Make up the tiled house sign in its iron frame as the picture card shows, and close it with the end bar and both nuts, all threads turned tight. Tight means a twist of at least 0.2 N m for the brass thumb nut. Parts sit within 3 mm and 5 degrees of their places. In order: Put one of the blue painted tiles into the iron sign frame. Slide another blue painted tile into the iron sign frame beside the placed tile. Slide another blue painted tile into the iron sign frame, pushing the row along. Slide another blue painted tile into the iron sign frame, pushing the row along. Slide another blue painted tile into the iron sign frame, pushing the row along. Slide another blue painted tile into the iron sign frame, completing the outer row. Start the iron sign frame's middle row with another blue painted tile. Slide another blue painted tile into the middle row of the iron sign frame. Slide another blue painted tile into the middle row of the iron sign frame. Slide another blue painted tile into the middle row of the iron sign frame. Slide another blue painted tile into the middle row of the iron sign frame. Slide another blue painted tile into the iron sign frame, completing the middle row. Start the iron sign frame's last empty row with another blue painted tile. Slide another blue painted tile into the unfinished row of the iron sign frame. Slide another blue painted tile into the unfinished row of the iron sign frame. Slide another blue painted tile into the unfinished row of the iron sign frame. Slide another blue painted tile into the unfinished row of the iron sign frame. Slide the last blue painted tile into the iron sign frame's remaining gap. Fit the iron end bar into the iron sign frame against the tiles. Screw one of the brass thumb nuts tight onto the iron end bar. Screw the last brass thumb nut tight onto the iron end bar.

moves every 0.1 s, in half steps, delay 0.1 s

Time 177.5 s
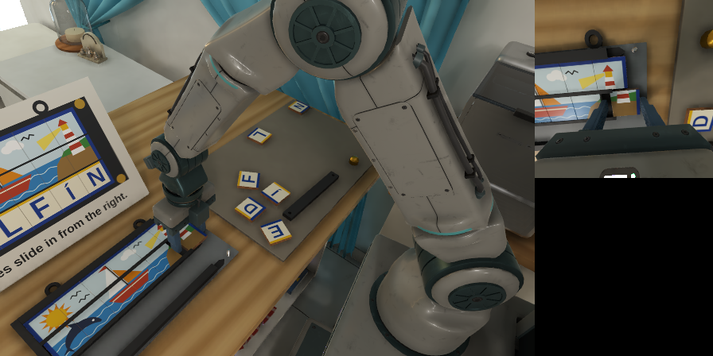C544 R475655359500600500559500581057e518526329

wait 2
R500496500492500506500
R500494500486500512500
R500494500484500513500
R498494496484500511500
R494496490488500508500
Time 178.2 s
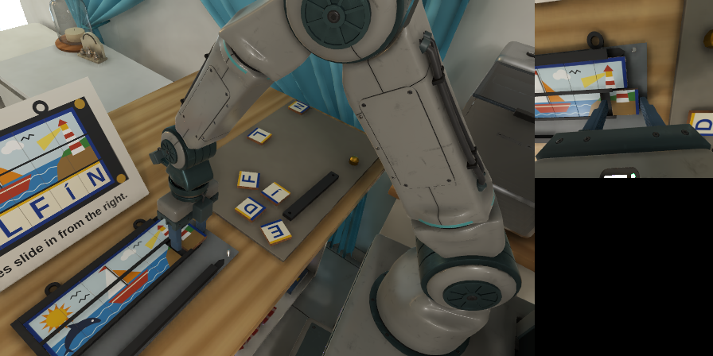C544 R475654359493599491558511581057e522524337

R490498488492500506500
R489500484
R490500486
R492498490
hold
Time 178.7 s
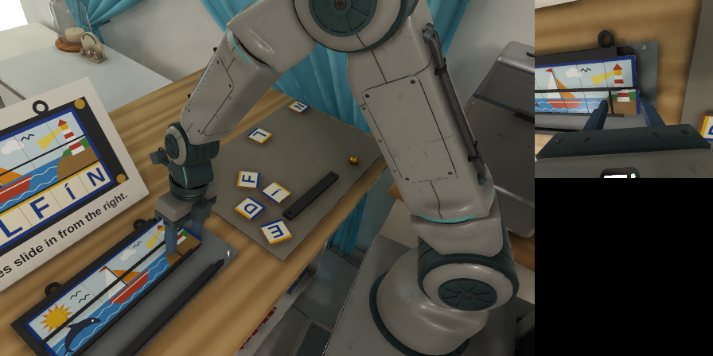C544 R473653356490598486558517580057e523524338

R498500498
hold
hold
R500484498
R502468500500498500500
